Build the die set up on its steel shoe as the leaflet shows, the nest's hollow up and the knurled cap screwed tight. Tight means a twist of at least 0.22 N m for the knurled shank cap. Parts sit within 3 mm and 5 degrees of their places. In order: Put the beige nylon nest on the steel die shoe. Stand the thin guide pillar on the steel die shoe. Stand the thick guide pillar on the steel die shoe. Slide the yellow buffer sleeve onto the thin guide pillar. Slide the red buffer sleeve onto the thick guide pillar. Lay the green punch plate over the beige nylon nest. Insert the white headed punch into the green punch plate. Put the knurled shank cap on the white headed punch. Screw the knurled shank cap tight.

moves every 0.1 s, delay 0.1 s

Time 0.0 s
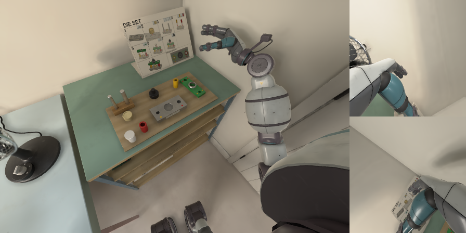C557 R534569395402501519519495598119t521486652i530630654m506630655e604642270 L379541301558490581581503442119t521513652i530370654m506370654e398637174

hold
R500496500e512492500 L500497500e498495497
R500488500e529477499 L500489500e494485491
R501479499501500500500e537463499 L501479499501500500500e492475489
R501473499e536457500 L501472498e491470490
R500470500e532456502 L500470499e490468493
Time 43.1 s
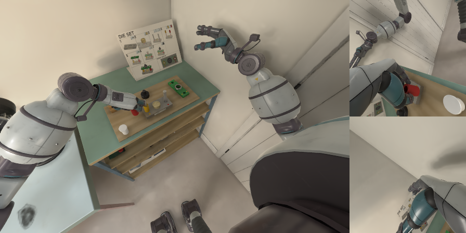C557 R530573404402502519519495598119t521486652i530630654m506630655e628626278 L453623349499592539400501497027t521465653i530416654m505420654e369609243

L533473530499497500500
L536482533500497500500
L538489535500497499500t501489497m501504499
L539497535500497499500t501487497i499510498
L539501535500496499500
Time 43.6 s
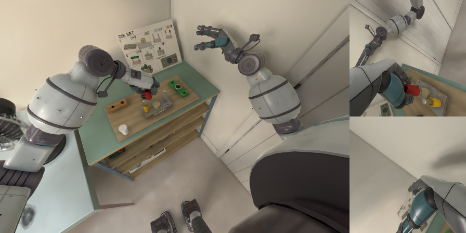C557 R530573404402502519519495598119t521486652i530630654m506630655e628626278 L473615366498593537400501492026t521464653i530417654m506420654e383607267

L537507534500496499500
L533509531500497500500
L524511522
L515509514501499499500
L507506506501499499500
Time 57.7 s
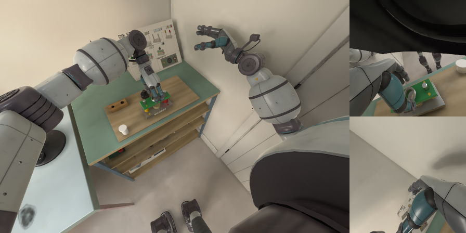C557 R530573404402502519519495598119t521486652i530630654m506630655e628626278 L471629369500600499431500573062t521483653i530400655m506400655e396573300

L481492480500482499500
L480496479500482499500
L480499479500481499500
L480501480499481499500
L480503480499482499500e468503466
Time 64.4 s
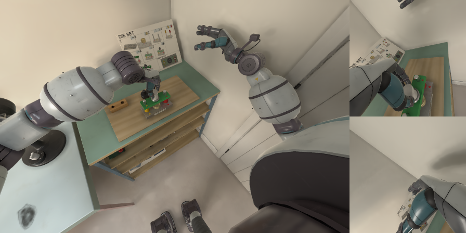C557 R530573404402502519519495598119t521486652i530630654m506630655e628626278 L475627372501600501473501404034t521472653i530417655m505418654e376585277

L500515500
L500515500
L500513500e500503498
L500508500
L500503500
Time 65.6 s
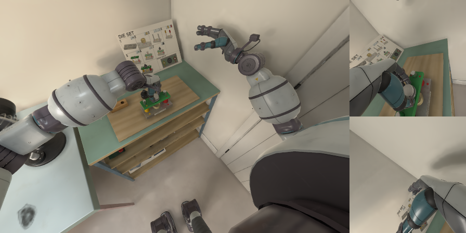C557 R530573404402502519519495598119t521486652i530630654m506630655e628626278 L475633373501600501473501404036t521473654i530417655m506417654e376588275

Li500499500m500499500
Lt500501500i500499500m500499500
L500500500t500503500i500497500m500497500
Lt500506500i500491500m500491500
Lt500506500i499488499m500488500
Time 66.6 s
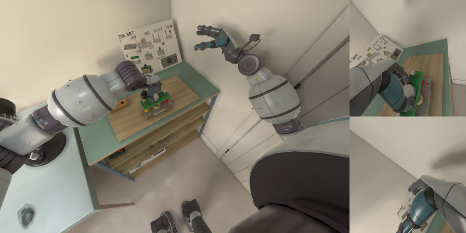C557 R530573404402502519519495598119t521486652i530630654m506630655e628626278 L475631372501600501473501404055t521480654i530404655m506404654e376587276

L490481512500498500500t500511500i500490500m500490500
L481488522500496500500i500493500
L472500531499495500500e500492505
L468513536499495500500e502496504
L469520536500495500500e504502504
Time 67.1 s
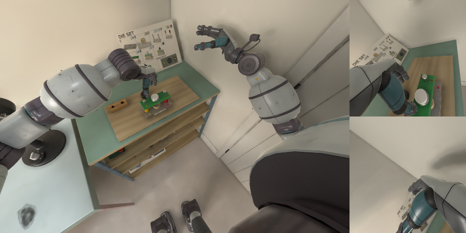C557 R530573404402502519519495598119t521486652i530630654m506630655e628626278 L464629385501600500479500402076t521490654i530394655m506394654e376583278

L472526531501495501500e506507503
L477530526501495501500e508510502
L484527519501496500500e508510501
L492524509501497500500e506510499
L497516503501498501500
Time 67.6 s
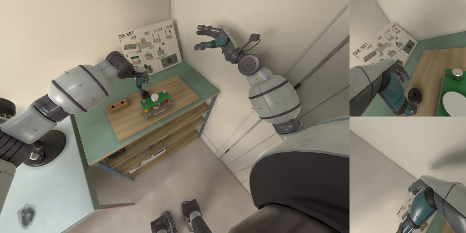C557 R530573404402502519519495598119t521486652i530630654m506630655e628626278 L454642397500600499487499401076t521490654i530394655m506394654e379587279

hold
hold
L500501500
L500507500t500496500i500503500m500504500
L500515500t500495500i500504500m500505500
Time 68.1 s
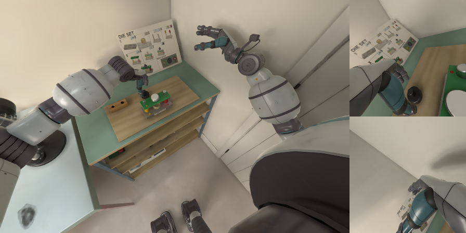C557 R530573404402502519519495598119t521486652i530630654m506630655e628626278 L454644398500600500488500401076t521490654i530394655m506394654e380589279

L501521500i500504500m500505500
L500522500t500496500i500505500m500505500
L500519500t500497500i500505500m500505500
L500514500t500497500i500505500m500505500
L500507500t500496500i500505500m500505500
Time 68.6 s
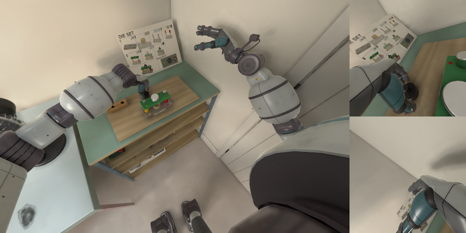C557 R530573404402502519519495598119t521486652i530630654m506630655e628626278 L454655398500600500488500401061t521484654i530403655m506403655e382593278

Lt500496500i500505500m500505500
Lt500496500i500506500m500505500
Lt500496500i500501500m500501500
Lt500496500i500499500m500499500
Lt500500499i500502500m500501500
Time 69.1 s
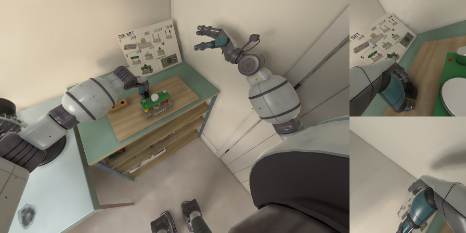C557 R530573404402502519519495598119t521486652i530630654m506630655e628626278 L454656398500600500488500401051t522478653i530407655m506408655e382594278

Lt500494499i500507499m500503499
L500496500t501488498i500510498m500505499
L500491500t501483498i499512498m500506499e497493502
L500484501e495490503
L500478500500499500500t501483497i499512498m500506499
L501473498500494500500
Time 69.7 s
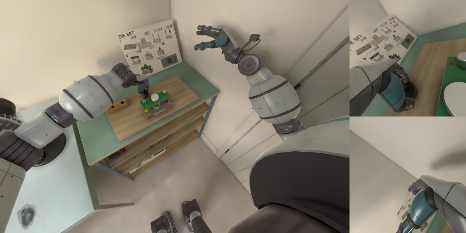C557 R530573404402502519519495598119t521486652i530630654m506630655e628626278 L454649397500600500489500401047t522477653i530409655m505410655e381591278

L503469497500488500500
L506467494500484500500
L510466490499482500500e504493509
L513466486500481500500e506493510
L516469483500481501500e509495511
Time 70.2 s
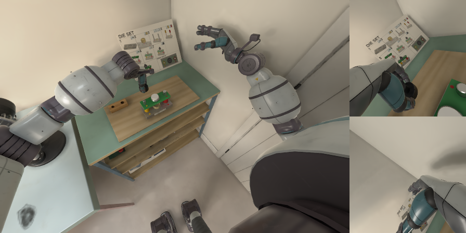C557 R530573404402502519519495598119t521486652i530630654m506630655e628626278 L458631392501600501520501402047t522477653i530409655m505410655e382588281

L519475479499482501500e512499512
L522480476499482500500e515501513
L524484474499481501500e518504513
L524488473499481501500e522506514
L524495473499482501500e523509512
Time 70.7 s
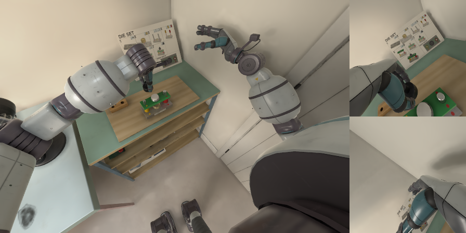C557 R530573404402502519519495598119t521486652i530630654m506630655e628626278 L469623379501600501552500415047t522477653i530409655m505410655e390590287

L522501475499484501500e523511511
L516505483499487501500e519510508
L509509490499491501500
L504506496
hold
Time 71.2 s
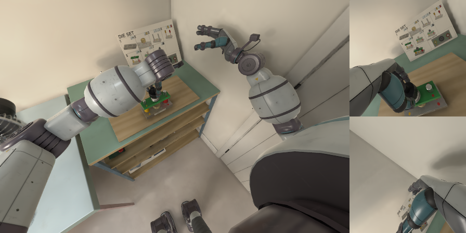C557 R530573404402502519519495598119t521486652i530630654m506630655e628626278 L475625373500600501566501425047t522477653i530409655m505410655e398595290

L500499500499500500500
Lt499484497i500512498
hold
L501502500499500502500
L501504500498500503500
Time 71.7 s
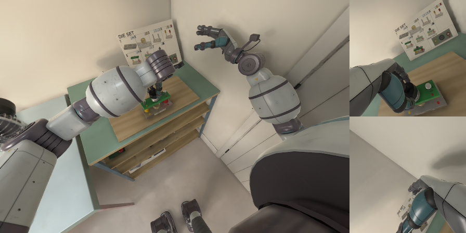C557 R530573404402502519519495598119t521486652i530630654m506630655e628626278 L475626373498600499566500425047t520477653i530409655m505410655e398595290

L501505501498500503500
L501506501
L501506500
L500506499
L499506500
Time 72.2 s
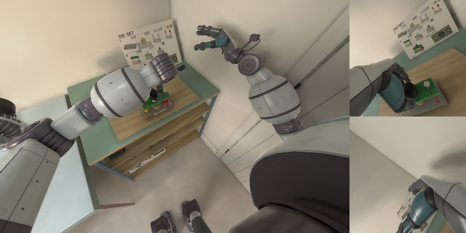C557 R530573404402502519519495598119t521486652i530630654m506630655e628626278 L475629373496600498566501425047t520477653i530409655m505410655e400595291

L500506500
L500504500t502483497m501506498
hold
hold
L500500499500512500500
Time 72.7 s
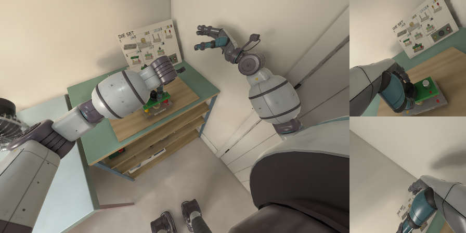C557 R530573404402502519519495598119t521486652i530630654m506630655e628626278 L475631373496600498564501424047t521477653i530409655m506410655e400596290

L500500499500525500500e473488489
L499500499500537500500
L499500499500545499500e457482477
L499499498500549499500
L498499498500549498500e462479476
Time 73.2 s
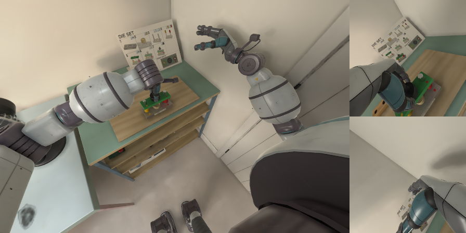C557 R530573404402502519519495598119t521486652i530630654m506630655e628626278 L475631372494600500495500400047t522477653i530409655m506410654e382588282

L498500499500546498500
L498500499500544498500
L498499500500541498500e483479493
L498499500500537498500e487474500
L498499500500535498500
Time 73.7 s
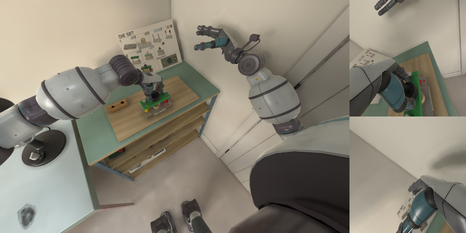C557 R530573404402502519519495598119t521486652i530630654m506630655e628626278 L475631372496600504432500427047t522477653i530409655m506410654e371576277

L498499501500535498500e500486507
L498499501499535499500
L499499501499535499500
L499499501499538499500
L499499501500540499500
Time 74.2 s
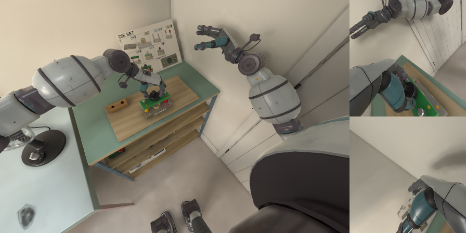C557 R530573404402502519519495598119t521486652i530630654m506630655e628626278 L474631372500600505401501484047t522476653i530409655m506410654e376574283

L500500501500543500500e530500527
L500500501499546500500
L500500501499549501500t499484497
L501500501499549501500e543484537
L501500501499549501500e544477536
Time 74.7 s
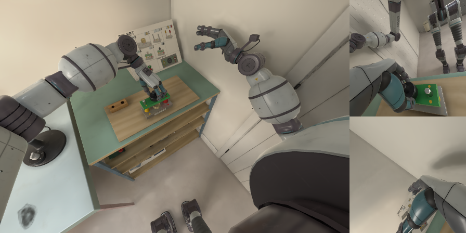C557 R530573404402502519519495598119t521486652i530630654m506630655e628626278 L474631372505600503423501563047t522477653i530409655m506410654e394572298

L501500501499549501500
L502500501499550501500e544476530
L502500500499549502500e540462529
L502499500500543502500e532463522
L501499500500536501500
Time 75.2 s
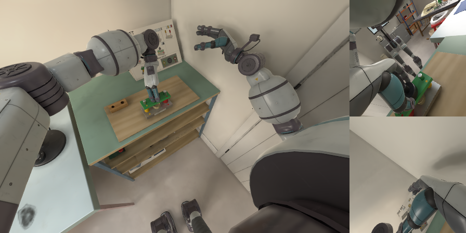C557 R530573404402502519519495598119t521486652i530630654m506630655e628626278 L474632372505600499505501600047t522477653i530409655m506410654e413557312

L501499500499523501500e516490508
hold
L500500500500502501500
hold
Lt500485498i499510498
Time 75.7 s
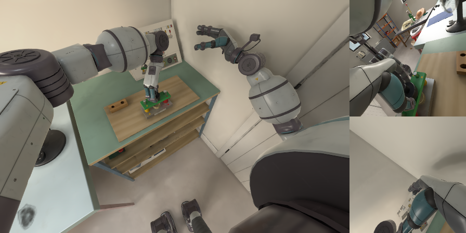C557 R530573404402502519519495598119t521486652i530630654m506630655e628626278 L474631372504600498519501598047t521477653i530409655m506410654e417554314

L500500500499501500500t500493499i500505499m500502499
L500500500499503500500t501500500i501500500m500499500
Lt500501500i500499500
Lm500499500
L500500499500491501500t499501500i500499500m500499500
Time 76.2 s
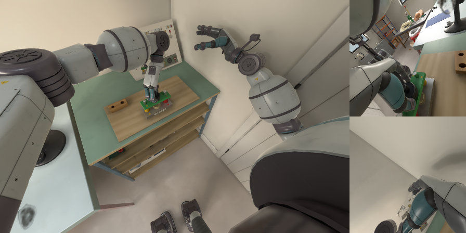C557 R530573404402502519519495598119t521486652i530630654m506630655e628626278 L474631372504600497520502598051t522479653i530407655m506409654e418554314

L500499499500477501500t500501500i500498500m500498500e489504495
L499499500500464500500t500505500i500493500m500494500
L498498500500456500500t500506500m500493500e468509485
L499499499500452500500t500503500i499496500m500495500
L499497499500451499500t500499500e456508476
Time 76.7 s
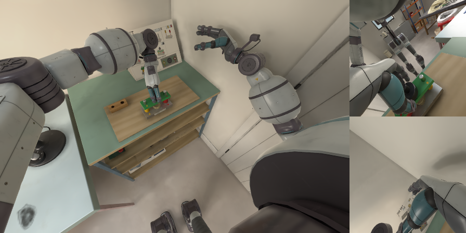C557 R530573404402502519519495598119t521486652i530630654m506630655e628626278 L475631372502600500450501586063t521484653i530401655m506401655e406558309

L500497499501451499500t500498500
L500497500501451499500i500501500e452503469
L500498499500451498500
L499497500500451498500e455496467
L500497500501454498500
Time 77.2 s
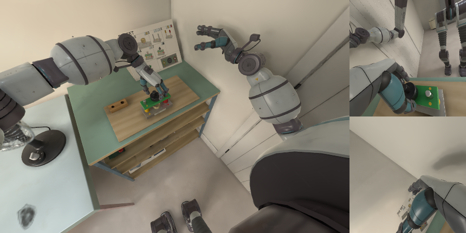C557 R530573404402502519519495598119t521486652i530630654m506630655e628626278 L475630372500600501403499523061t521483653i530401655m506401655e383558294

L500497499501458498500e468485474
L501498499501462498500
L501498500501467498500
L501501499501471499500
L501500499501472499500e492475495
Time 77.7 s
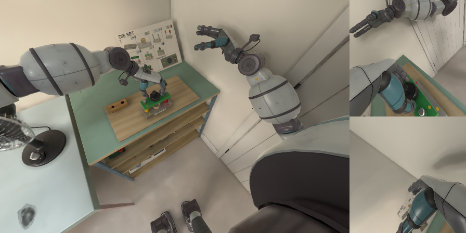C557 R530573404402502519519495598119t521486652i530630654m506630655e628626278 L475630372499600501410500457061t521483653i530402655m506401655e372549286

L501500500501473499500e494483495
L500500500500473499500
L500501499500473500500
L500501499501473500500
L501501500501470500500
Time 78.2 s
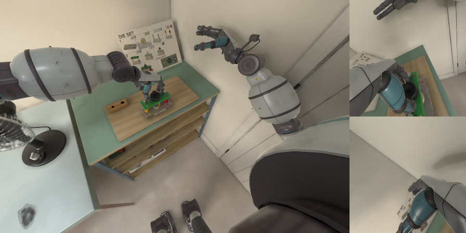C557 R530574404402502519519495598119t521486652i530630654m506630655e628626278 L475630372499600501442500419061t521483653i530402655m506401655e370546284

L501501501500466500500
L501500501500462500500
L501501500500457501500e518521515
L502501500501453501500
L502501501501451501500e534518527
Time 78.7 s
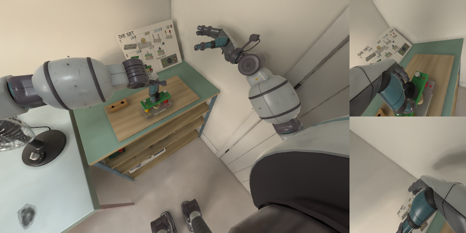C557 R530573404402502519519495598119t521486652i530630654m506630655e628626278 L475631372501600500520499402061t521483653i530402655m506401655e377558289

L501502500500454501500
L501501500500461502500
L501502500500472502500e527511518
L501500500500486502500
L500500500
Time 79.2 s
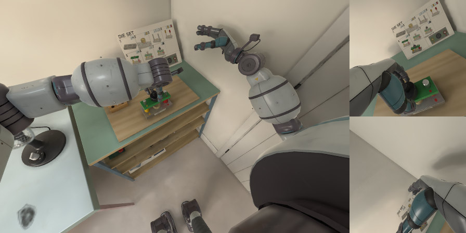C557 R530573404402502519519495598119t521486652i530630654m506630655e628626278 L475631372501600500566500425061t521483653i530402655m506401655e390564298

hold
hold
L500501500t500497500i500503500m500503500
L500502500t500494500i500507500m500506500
Lt500491500i500510500m500509500
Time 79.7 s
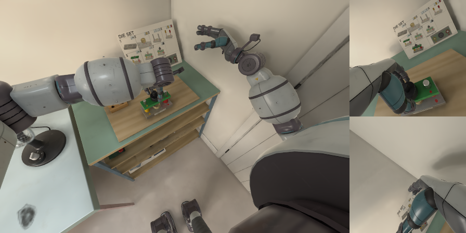C557 R530573404402502519519495598119t521486652i530630654m506630655e628626278 L475632372500600500566500425053t521479653i530406655m506406655e390564298

Lt500491500i500502500m500505500
Lt500502500m500505500
L500500500500502500500t500496499i500506499m500501499
L500500500500512500500t501490498i500512498m500503499
L500500500500524500500t501483497i500514497m500504498e480489488
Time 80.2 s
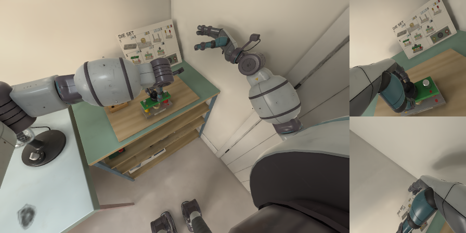C557 R530573404402502519519495598119t521486652i530630654m506630655e628626278 L475632372500600500556500417048t521477653i530408655m505409654e389564297

L500500499500536500500
L500500499500545499500t501483497m501505499e466482476
L500499499500549499500
L499499499500548499500e471480476
L500499500500544498500
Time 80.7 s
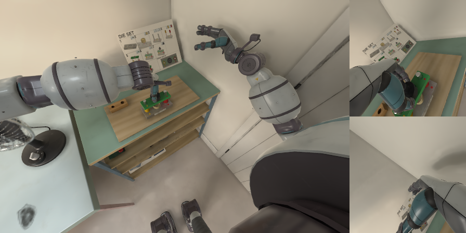C557 R530573404402502519519494598119t521486652i530630654m506630655e628626278 L475632372498600500478500402047t521476653i530408655m506409654e374555287

L500499500500539498500
L500499500500535498500e493473497
L501499500500530498500e502460506
L501499500499526499500e507459509
L500499500499524499500t503484497m500505499e509470509
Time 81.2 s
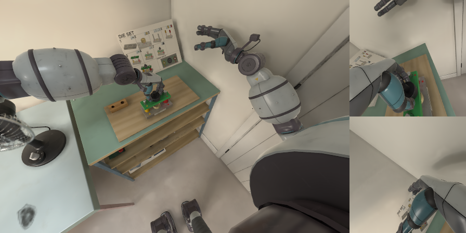C557 R530573404402502519519494598119t521486652i530630654m506630655e628626278 L475632372499600500432499427047t520476653i530408654m506409654e372538287

L500499501500523499500
L500499501500523499500
L500499500499524499500
L500499500499525499500e504526503
L500499500500527500500
